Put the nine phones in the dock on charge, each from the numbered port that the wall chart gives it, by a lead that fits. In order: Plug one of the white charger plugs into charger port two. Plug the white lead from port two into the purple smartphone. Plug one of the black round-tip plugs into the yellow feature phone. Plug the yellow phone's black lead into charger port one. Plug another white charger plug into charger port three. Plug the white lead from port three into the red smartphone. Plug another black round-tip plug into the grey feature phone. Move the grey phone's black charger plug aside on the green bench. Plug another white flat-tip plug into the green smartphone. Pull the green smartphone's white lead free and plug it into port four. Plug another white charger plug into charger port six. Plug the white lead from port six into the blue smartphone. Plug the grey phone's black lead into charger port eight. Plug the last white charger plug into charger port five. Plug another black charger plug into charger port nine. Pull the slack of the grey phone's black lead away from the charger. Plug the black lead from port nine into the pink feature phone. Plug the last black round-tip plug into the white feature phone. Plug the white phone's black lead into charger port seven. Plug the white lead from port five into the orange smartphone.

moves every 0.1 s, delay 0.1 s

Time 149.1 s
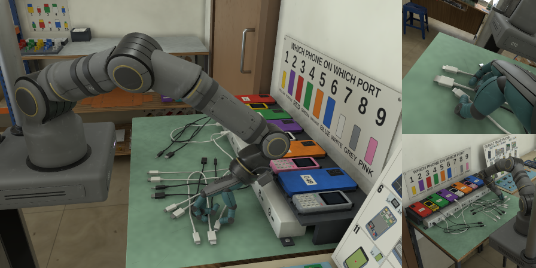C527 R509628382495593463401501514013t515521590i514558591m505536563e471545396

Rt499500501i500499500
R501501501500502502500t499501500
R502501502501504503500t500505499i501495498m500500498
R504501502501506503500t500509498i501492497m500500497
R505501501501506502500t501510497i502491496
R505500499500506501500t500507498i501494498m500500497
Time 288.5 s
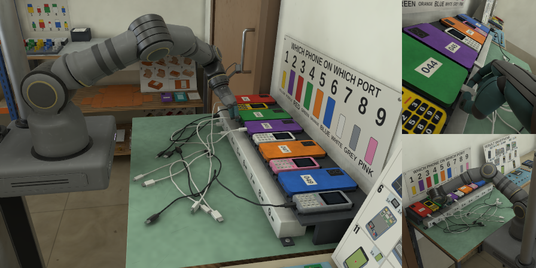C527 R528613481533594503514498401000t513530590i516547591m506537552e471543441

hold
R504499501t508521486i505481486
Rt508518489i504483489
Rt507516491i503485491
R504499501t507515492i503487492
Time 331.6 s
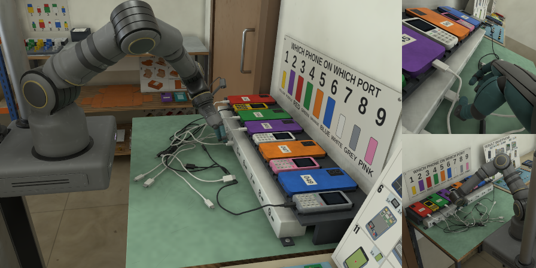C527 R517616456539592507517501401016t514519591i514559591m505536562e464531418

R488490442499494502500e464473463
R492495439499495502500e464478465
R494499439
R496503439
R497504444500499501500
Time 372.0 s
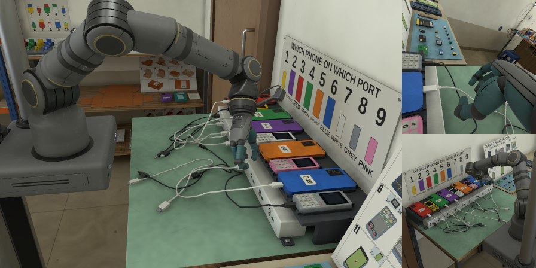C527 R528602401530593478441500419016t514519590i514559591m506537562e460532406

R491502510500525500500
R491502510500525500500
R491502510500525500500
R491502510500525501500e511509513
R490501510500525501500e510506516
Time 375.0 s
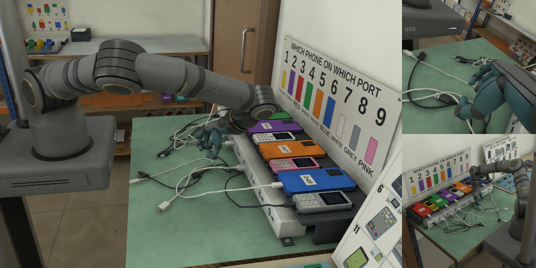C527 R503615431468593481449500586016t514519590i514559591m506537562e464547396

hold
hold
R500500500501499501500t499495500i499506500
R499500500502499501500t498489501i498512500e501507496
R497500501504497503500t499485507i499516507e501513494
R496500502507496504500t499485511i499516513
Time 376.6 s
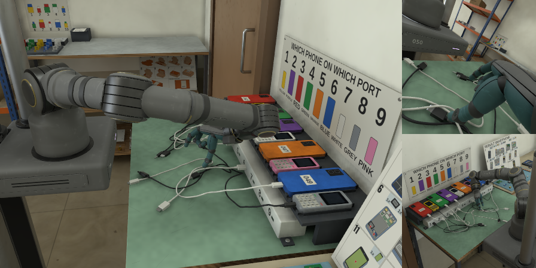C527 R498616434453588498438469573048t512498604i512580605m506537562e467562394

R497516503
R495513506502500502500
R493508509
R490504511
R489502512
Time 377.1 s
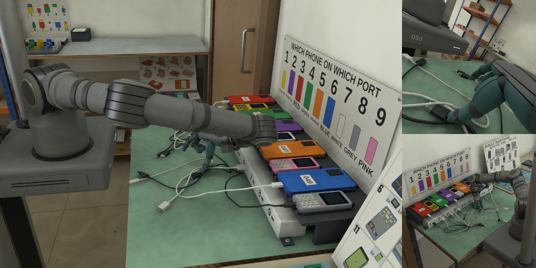C527 R495621437451587500439466571049t512497604i512580605m506537562e467565394

R489500512
R488501512
R487501511t501502500
R486502511
R486502510t501503500
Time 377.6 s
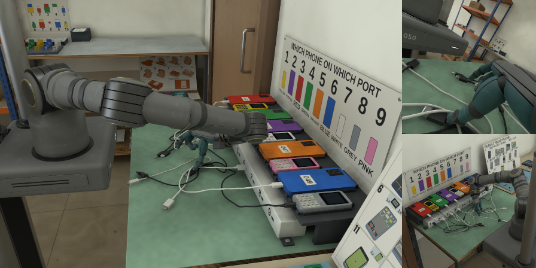C527 R490621442451587499439466572050t513496604i512580605m506537562e466563392

R486501510t500503500e495501493
R487499508e494505491
R492491503t500503500e494505491
R499483494500500500500e494501492
R509481483
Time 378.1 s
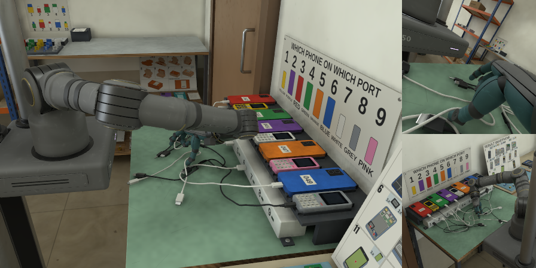C527 R486620444451587499439466572047t513499604i512580605m506537562e464564389

R516485473499500499500t500499500
R519491468498500499500
R519494469498500498500
R513497478
R507498488
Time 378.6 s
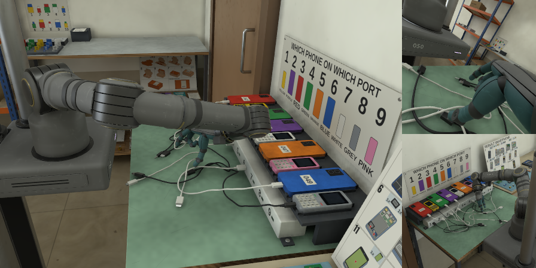C527 R493615433453588498438469572048t513498604i512580605m506537562e464562389

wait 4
Rt500499500i501502500
Rt500496500i501504500
Rt500493500i500507499
Rt500493500i500506499
hold
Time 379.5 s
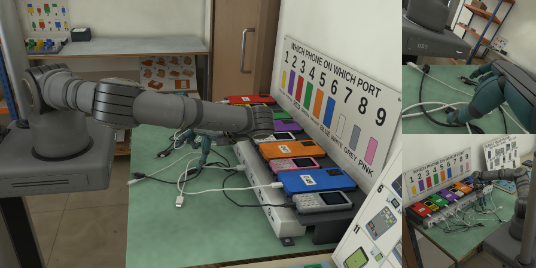C527 R494615432453588498438469572056t513493604i513586604m506537562e464562389

Ri500502500
hold
hold
R501500500499500500500t500502501i500492502
R502500500498500499500t500508501i500488502
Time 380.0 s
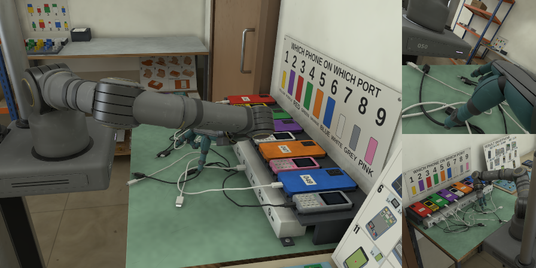C527 R494615432453588498438469572059t513490603i513587604m506537562e464562389

R503500500497500498500t500512501i500489501
R504500501496500497500t500511501i500489500
R505500501495500496500t500509500i500490499
R506501502494500495500i500489500
R507501502494500494500t500503498i500488500
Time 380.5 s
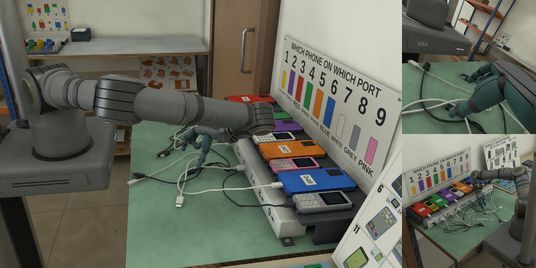C527 R496615432457590493437476574035t513505605i513568605m506537562e464561390

R508500502493500493500t500507499i500495500
R508500502492500493500t500511500i500495500
R508500502492500493500t500512500i500497500
R507501502492500494500t500501500i500496500
R507501502493500494500t500507499i501489498m500500498
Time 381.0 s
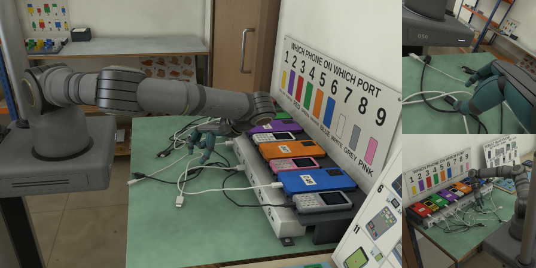C527 R499616432465592483435490576019t513516604i513559605m506537562e465557392

R506501502494500495500t500503500i500499500m499500500
R505500501495500495500t500501500m500500501
R504500501496500496500t499501501i499505501m500500501
R503500500t500501500
R502500500498500499500
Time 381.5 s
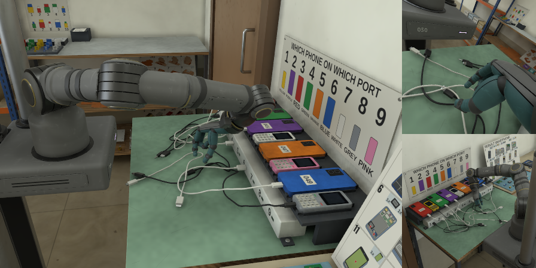C527 R501616433471593476435499576016t513519605i513558606m505537562e465555394

Rt500501500
hold
hold
R500503495497501497500
R500506490493501494500
R500509485490502492500
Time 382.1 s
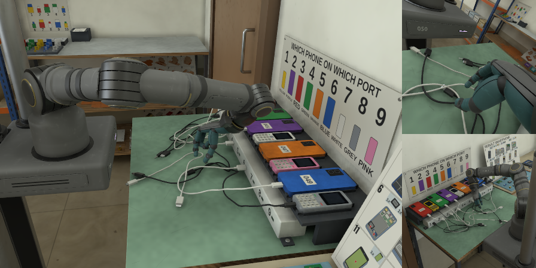C527 R502617432473593474435502576016t513520605i513559606m505537562e465554394

R499511485489502491500
R498513489490502492500
R496514496493501493500
R494511503496501496500e498499497
R492506508e498500497
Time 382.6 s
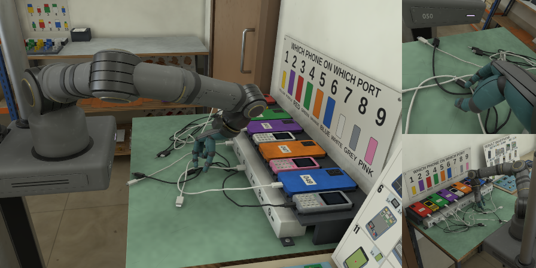C527 R501622427482591462438519576015t513520605i513559606m505537562e462550392

R491502511
R490500512
R491500512
R491501511
R492504507i500502500
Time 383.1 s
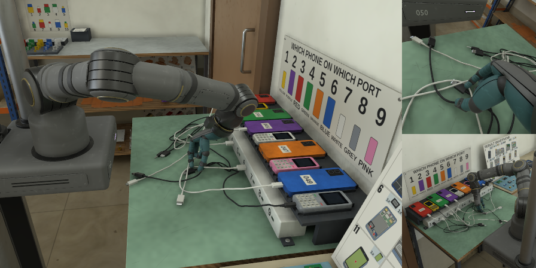C527 R497623432483591462439521576015t513520605i513557605m505537562e462550392

R494506503501500501500
R497505500
R499503499
hold
hold
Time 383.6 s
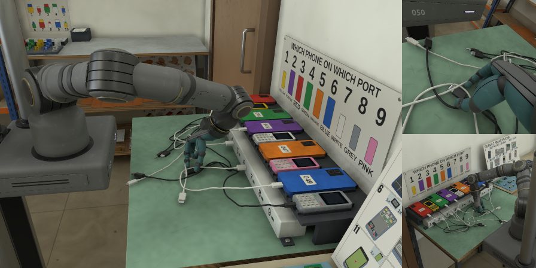C527 R496625433482591462439520577016t513520605i513559605m505537562e462550391

hold
R500499500503502503500
R500498500506504505500t500504500i500497500
R500497500509505507500t500504499
R501496499510505507500t501508498i501493498m500500498
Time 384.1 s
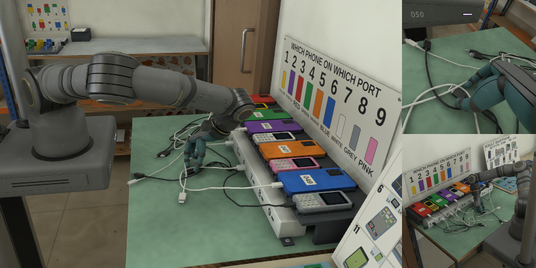C527 R495624433477592468441513579012t513522605i513557605m505537562e462552390

R501498498513504509500t500501500i500499500m499500500
R503500496514503510500t500503499i500497499m500500499
R503503496513501509500t500505499i501495499m500500497
R502504497510500507500t500499500i500501500m500500501
R501505498508500505500t500501500i500499500m500500501
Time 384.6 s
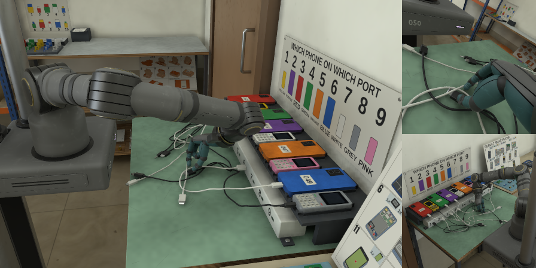C527 R496624432465592485443492582004t514528603i514551604m505536560e463559389

R501506498507500504500t499495502i499504502m500500502
R500507499t498497502i499501501m500500501
R499507500502500502500t498499502i500497501m500500501
Rt497500502i500494500
R498507500t497500501i500494500
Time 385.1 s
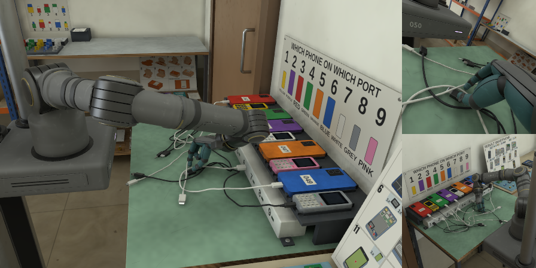C527 R496624432462592490444485581001t516531604i513551606m505536562e463561389

Rt497501501i501493500
Rt497501501i501494500
Rt497501501i501493499
Rt497501501i501493498
Rt496502501i501494498
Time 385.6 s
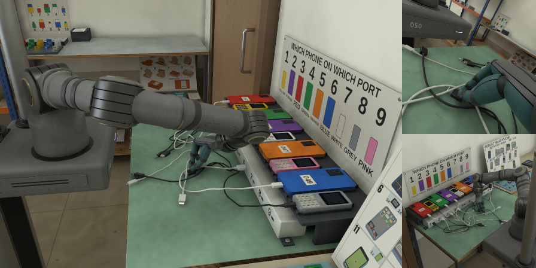C527 R496624432461592490444485581000t517535604i514544606m505536562e463562389

hold
Rt496503500
Rt496503500i500498499
Rt496504498i501493498m500500499
Rt496507497i502488496m500500497
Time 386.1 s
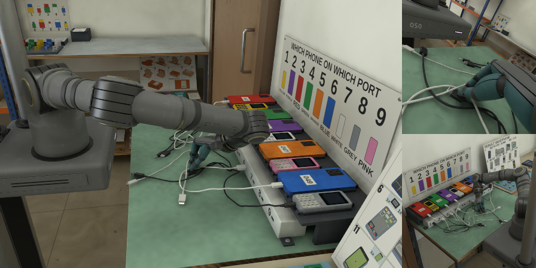C527 R496624432461592490444485581000t517538605i513546606m505536562e463562389

hold
Rm500500497
Rm500500497
hold
Rm500500497
hold
Rm500500498
Rm500500498
hold
Rm500501498
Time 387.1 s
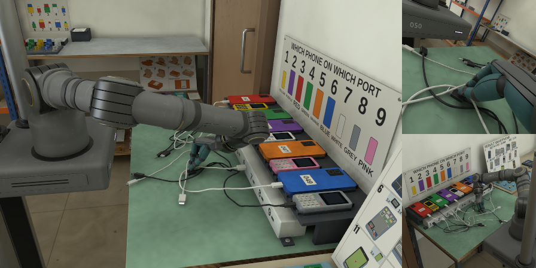C527 R496624432461592490444485581000t518539604i514545606m505537553e463562389

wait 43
R499503500
R500501500t496505498i502490496
R501501498m500500501
R504501496i501490497
R506501494t496504498m500500501
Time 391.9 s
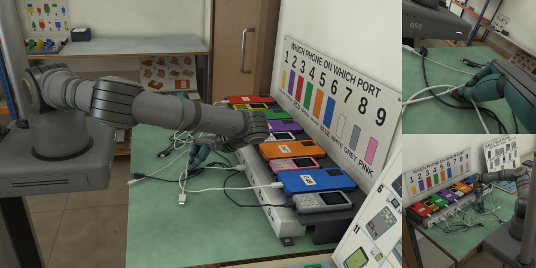C527 R496624432461592491444484581000t517539604i514546606m505538553e463562389

R508501493i501490497m500500501
R509501492m500500501
R509501492t496504499m500500501
R508501493i501492497
R507501494m500500501
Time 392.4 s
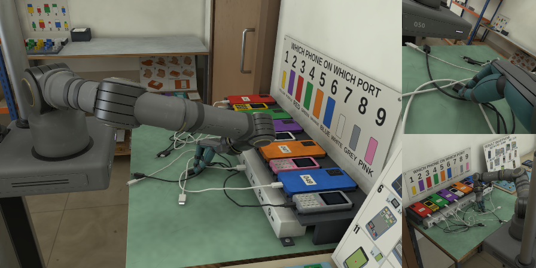C527 R500625429461592491444484581000t515536605i514544606m505538555e465563390

hold
Rt498508498i501493498
Rt498509498i501493498
hold
Rt498509497
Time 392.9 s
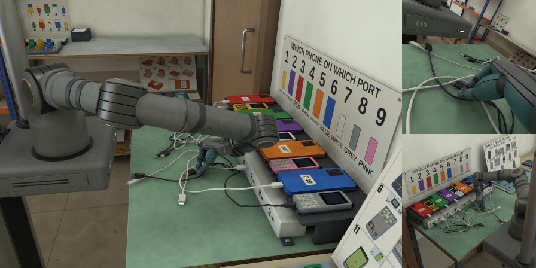C527 R501625428461592490444485581000t516536605i514543605m505538555e465563391

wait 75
R501496500t498510496i502490496
R500493500t498513495i502487495
R499493500496500497500t498506498i501493498m500499502
R498496500492500494500t497492500i500505500m500499504
R497498500488500492500t497484500i499513500m500499506
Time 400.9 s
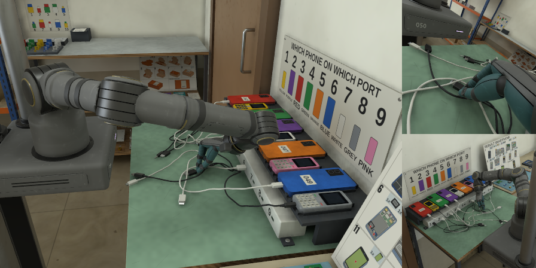C527 R501623428464592487444489582000t515535605i514545606m505537557e464561390

R496499500486500491500t498484499i499514499m500500505e493482496
R495499501486500490500m500500502
R496499501486500490500m500500501
R497499500490500493500t500498500i500502500
hold
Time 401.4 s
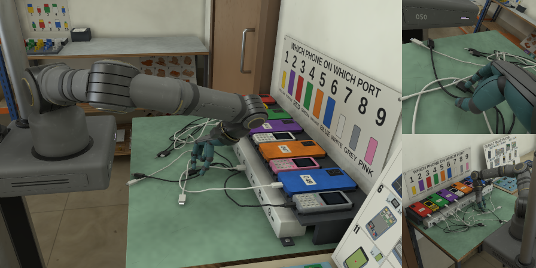C527 R500623427476592470444512582015t513520604i513559605m505536562e462553389

hold
hold
hold
R505500502
R509501505501500501500
R509503506
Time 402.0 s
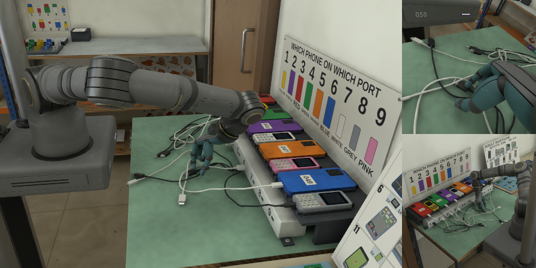C527 R501623428476592468444514582016t513519604i513559605m505536562e462553390

R504504506501500501500
R499504506
R496504507500500500500
R495503507499500499500
R495503507
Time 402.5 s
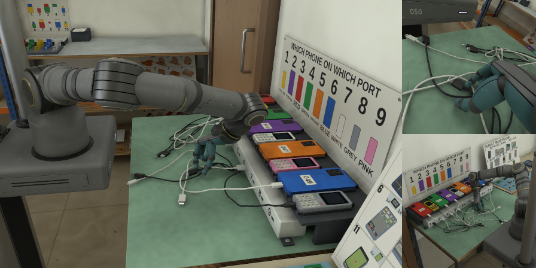C527 R501625431476592469444513582015t513519604i513558605m505536562e464554392

R493502506
R491502505
R490501501
R490500498501500501500
R493500496i499502501
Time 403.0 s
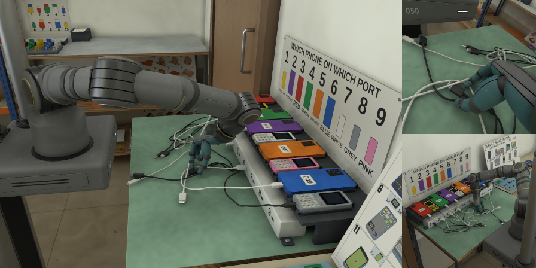C527 R498625432476592468444514582015t513519604i513557605m505536562e462553390

hold
Ri499503501
hold
hold
R499500500498504499500t500502500i501498500
R498500500496509498500t500508499i501492498m500500499
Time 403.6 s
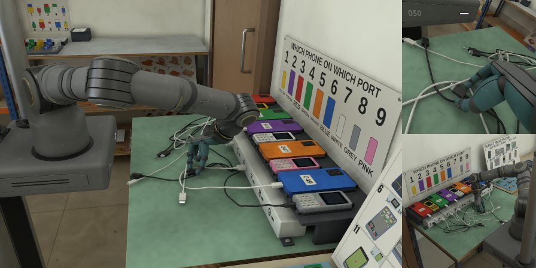C527 R497625431476592469444513582015t513519604i512557605m505536562e462553390

R498499500494514497500t500502500i501500500m500500501
R498499500493518496500i500503500m500500501
R499499500496521497500
R499500499500522499500
R499500497506520502500i499503501
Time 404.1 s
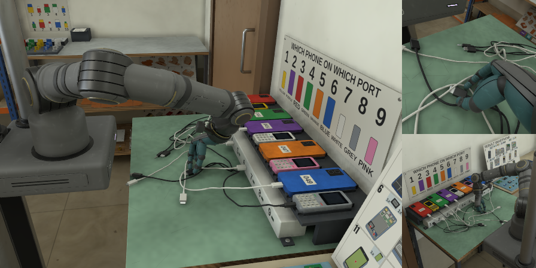C527 R496625431473591467461521590011t513522604i513555605m505536563e459549388

R499501496511516503500
R500502496516510504500i499503501e489523481
R501503496518504504500e491531482
R502503495516498504500e497532488
R504502494511493503500e503526496
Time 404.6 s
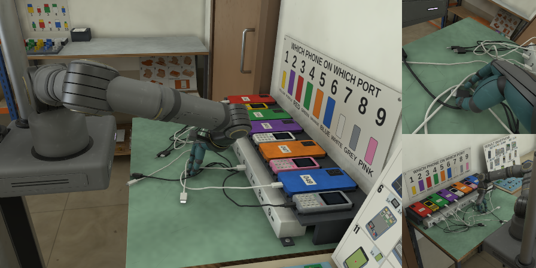C527 R496626430464593490479503598012t513522604i513557606m505536563e454557380

R506502493506488502500e509519504
R507502493503485501500
R507502494501484500500i500499500
R506501495501485500500t498497501
R504501496500490500500t497496501
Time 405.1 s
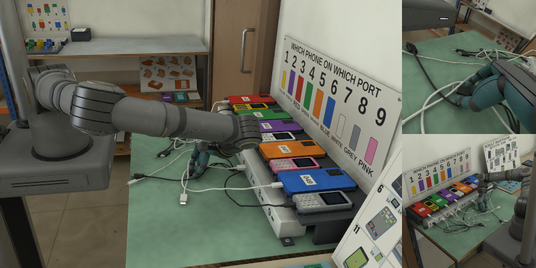C527 R498626428463593491463494593010t515524604i512558606m505536563e458562383

Rt496495501
hold
Rt495494501
R501502499500499500500t495493501
hold
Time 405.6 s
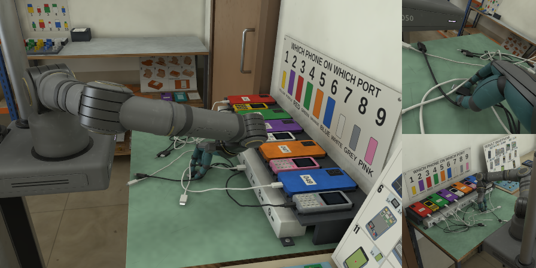C527 R498626427464593489457494590010t514524604i512558606m505536563e459563384

Rt495493501
Rt494492501
R501501499
Rt494491501
R501500500500497499500t494491501
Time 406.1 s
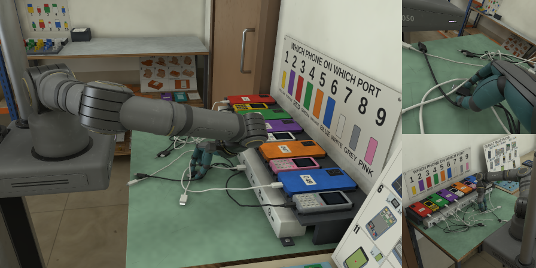C527 R498626427464593489457494590011t513523604i512558606m505536563e459563384

R501501502500493497500
R501501503501489495500t495492500
R501502504501487494500
R501502503502488495500
R501503502501492497500t495497500
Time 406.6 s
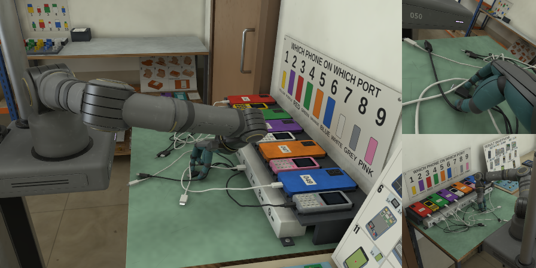C527 R499626428471595486445496584017t512517605i512557606m505536563e460562385

Rt495499500
Rt495500500
Rt499505500i501493500
Rt500506500
Rt500507499i501492499
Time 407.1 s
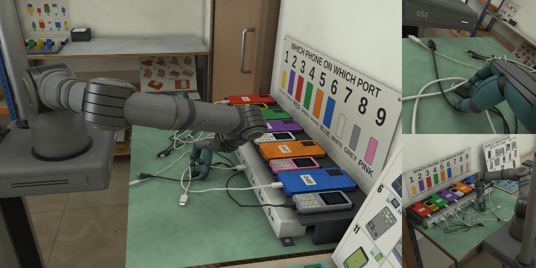C527 R499626428473595485443496582014t514518605i513553606m505536563e461561386

Rt499508499i501492499
hold
Ri500495500
R500502501i500497499m500500499
Rt499510498i501492497m500500498
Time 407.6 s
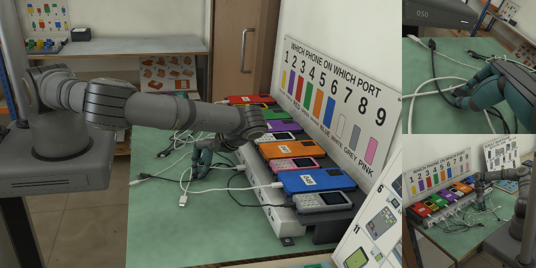C527 R499626428473595485442496582008t514521605i513547606m505536563e461561386

Rt499512497i502490496m500500497
Rm500500497
Rm500500497
Rm500500497
hold
Rm500500497
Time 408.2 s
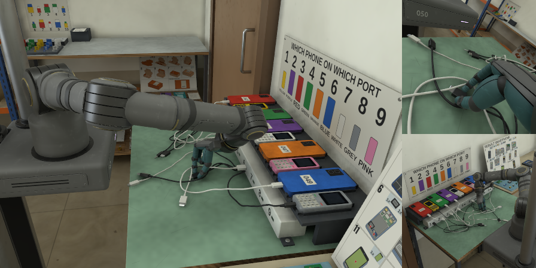C527 R499626428472595485442496582007t515522605i514546605m505536557e461561386

Rt499513497i501490496
R500501501t499517495i502486494m500500497
R500500501t500518495i503485494
R504500500500499500500m500501498
R508500499
R512501497500497500500i496490495
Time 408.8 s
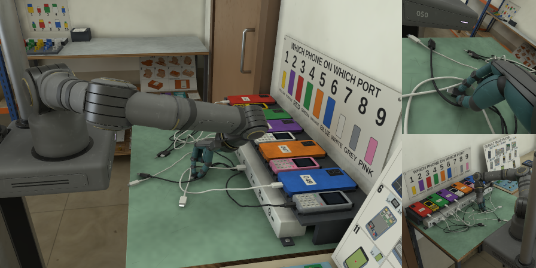C527 R500626428472595485442496581000t512527604i522542605m505537553e461562387

R514501495500496500500
R515501493500495500500t503512496i495488494
R514502491500495500500i498485493
R511503493
hold
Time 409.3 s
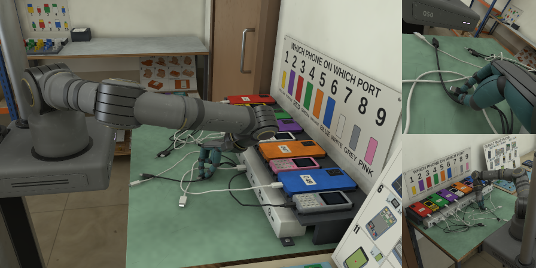C527 R505625426473595485438495578000t512529603i520545605m505538553e465563391

hold
hold
hold
Rt502510497i494488495
Rt502503500i494496498m500499504
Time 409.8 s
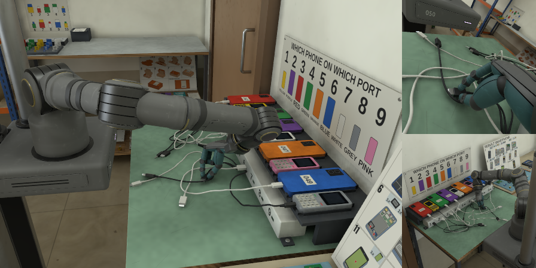C527 R505625425473595484437495578000t511530603i520545606m505538553e465564391

Rt502494501i494506499m500500505
R501502500t503493501i498511500m500499507
R501502500t503493501i498513500m500500506
Ri497513500
Rt500498500i497508500
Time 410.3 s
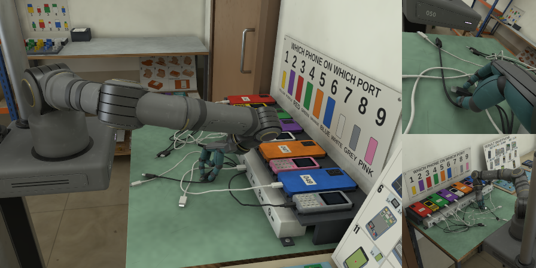C527 R506626425473595484437495578013t513522605i514558605m505537562e465564391

Ri498501500
R500500500500498499500i500497501
R500500500500495499500
R499500500500491499500
R499500500500487500500t499499500
